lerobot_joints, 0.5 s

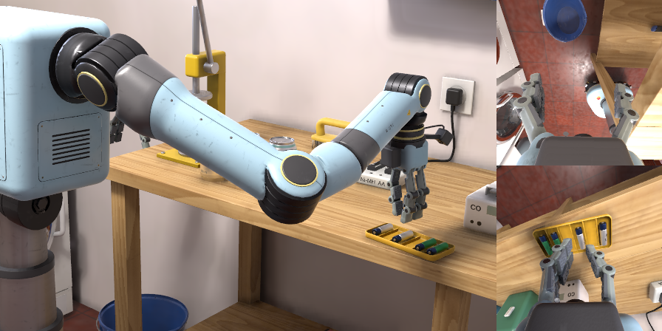R joints 26 58 89 56 -108 -163, 447 -568 60, 7 -2 -100, 31 95 0, 23. L joints 52 12 58 8 -107 -7, 615 356 -27, 0 0 -100, 0 -100 0, 104. Torso joints 415. Camera -864 -1248 595, 74 60 -30, 63 -78 2
{"right_j1.pos": 25.8, "right_j2.pos": 58.2, "right_j3.pos": 89.2, "right_j4.pos": 56.5, "right_j5.pos": -108.4, "right_j6.pos": -163.3, "right_grip.pos": 23, "left_j1.pos": 51.7, "left_j2.pos": 12.4, "left_j3.pos": 57.7, "left_j4.pos": 8.5, "left_j5.pos": -106.8, "left_j6.pos": -6.9, "left_grip.pos": 100, "t1.pos": 415.0}

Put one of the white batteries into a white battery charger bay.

{"right_j1.pos": 27.9, "right_j2.pos": 53.9, "right_j3.pos": 85.4, "right_j4.pos": 51.5, "right_j5.pos": -110.7, "right_j6.pos": -167.4, "right_grip.pos": 23, "left_j1.pos": 51.6, "left_j2.pos": 12.3, "left_j3.pos": 57.6, "left_j4.pos": 8.5, "left_j5.pos": -106.8, "left_j6.pos": -6.9, "left_grip.pos": 100, "t1.pos": 415.1}
